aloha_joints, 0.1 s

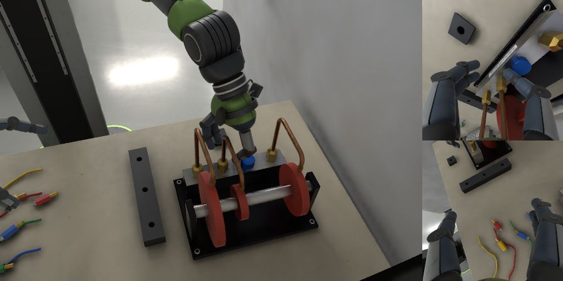R joints -1 10 76 57 -108 24, 523 -40 140, 26 63 -73, 87 -48 -11, 126, tips 0 -75 146, 12 74 147, -12 74 147. L joints 12 10 76 -4 -48 -166, 581 321 71, -1 -9 -100, 92 39 -4, 41, tips 0 28 145, 12 -30 147, -12 -30 146. Torso joints 829. Base. Camera 1001 102 658, -59 26 -76, 40 92 1
[0.214, 0.180, 1.322, -0.070, -0.844, -2.897, 0.32, 0.000, 0.028, 0.145, 0.012, -0.030, 0.147, -0.012, -0.030, 0.146, -0.017, 0.175, 1.330, 1.000, -1.887, 0.417, 1.00, 0.000, -0.075, 0.146, 0.012, 0.074, 0.147, -0.012, 0.074, 0.147, 0.829, 0.000, 0.000, 0.000]

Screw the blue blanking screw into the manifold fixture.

[0.214, 0.156, 1.336, -0.194, -0.805, -2.860, 0.29, 0.000, 0.023, 0.144, 0.012, -0.029, 0.147, -0.012, -0.030, 0.146, -0.018, 0.180, 1.322, 0.999, -1.885, 0.415, 1.00, 0.000, -0.075, 0.146, 0.012, 0.074, 0.147, -0.012, 0.074, 0.147, 0.829, 0.000, 0.000, 0.003]
